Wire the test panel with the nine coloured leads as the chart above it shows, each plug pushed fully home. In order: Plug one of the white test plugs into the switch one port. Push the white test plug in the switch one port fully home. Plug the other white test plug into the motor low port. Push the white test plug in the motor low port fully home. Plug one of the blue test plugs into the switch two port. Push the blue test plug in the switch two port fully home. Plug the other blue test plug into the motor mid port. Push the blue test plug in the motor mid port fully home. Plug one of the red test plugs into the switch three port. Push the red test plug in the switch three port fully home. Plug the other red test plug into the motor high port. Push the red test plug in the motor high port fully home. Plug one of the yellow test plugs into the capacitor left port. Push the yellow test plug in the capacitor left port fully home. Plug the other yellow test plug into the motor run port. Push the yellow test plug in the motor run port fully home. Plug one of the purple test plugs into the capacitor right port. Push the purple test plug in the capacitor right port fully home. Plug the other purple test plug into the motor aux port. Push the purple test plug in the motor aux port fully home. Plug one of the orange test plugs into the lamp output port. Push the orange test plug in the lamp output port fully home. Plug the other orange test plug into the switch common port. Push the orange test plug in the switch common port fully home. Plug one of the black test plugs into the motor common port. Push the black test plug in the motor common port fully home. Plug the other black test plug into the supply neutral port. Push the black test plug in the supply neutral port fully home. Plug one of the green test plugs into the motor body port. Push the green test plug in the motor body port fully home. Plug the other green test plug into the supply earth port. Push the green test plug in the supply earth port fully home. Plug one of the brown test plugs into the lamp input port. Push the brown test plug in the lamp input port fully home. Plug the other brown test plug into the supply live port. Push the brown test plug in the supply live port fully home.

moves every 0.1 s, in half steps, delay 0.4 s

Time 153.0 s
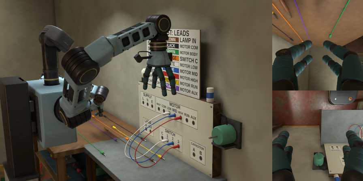C512 R519563553500600500454500589112t519434631i519566631m481566631r481434631e457536519 L432639767465564568411499455021t518519631i519481631m481481631r481519631e377585737

L556518525
L585526534
L607532544
L619536548
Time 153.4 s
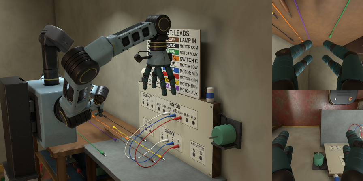C512 R519563553500600500454500589112t519434631i519566631m481566631r481434631e457536519 L432639768465564568411499455021t518519631i519481631m481481631r481519631e378585737

L615542547e621514479
L600546544
L571548536
L542548527
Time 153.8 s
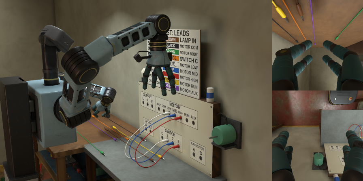C512 R519563553500600500454500589112t519434631i519566631m481566631r481434631e457536519 L444643773464564568411499454021t518519631i519481631m481481631r481519631e391586738

L518542519
L504530511
L498518506
hold
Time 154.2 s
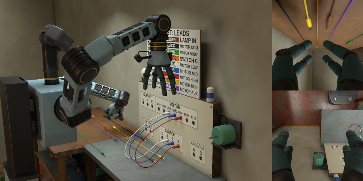C512 R519563553500600500454500589112t519434631i519566631m481566631r481434631e457536518 L461651781464564568411498454021t518519631i519481631m481481631r481519631e410589734

hold
hold
hold
L498506503
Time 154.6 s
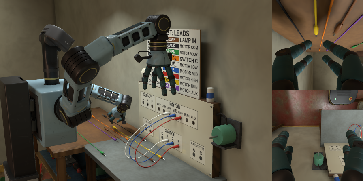C512 R519563553500600500454500589112t519434631i519566631m481566631r481434631e457536518 L464657784465564568411499455021t518519631i519481631m481481631r481519631e413592733

L496516509
L496532515
L494542518
L493544515
L493538512501500498500t500497500i500503500m500504500r500496500
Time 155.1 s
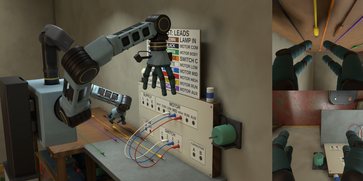C512 R519563553500600500454500589112t519434631i519566631m481566631r481434631e457536518 L464657784465564568411499455021t518519631i519481631m481481631r481519631e413592733

L495528506i500505499m500505499r500495499
L498518503i500503500m500503500r500497500
Lt500498500i500505499m500505499r500495499
Lt500494498i500509497m500509497r500491497
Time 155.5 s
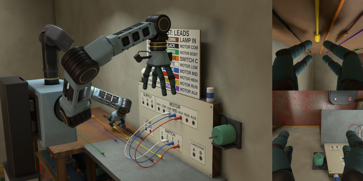C512 R519563553500600500454500589112t519434631i519566631m481566631r481434631e457536518 L463664787465564568411499455021t518519631i519481631m481481631r481519631e415596731

Lt500493497i500511496m500511496r500489496
Lt500493498i500512496m500510496r500490496
Lt500493498i500512496m500508497r500492497
Li500512496
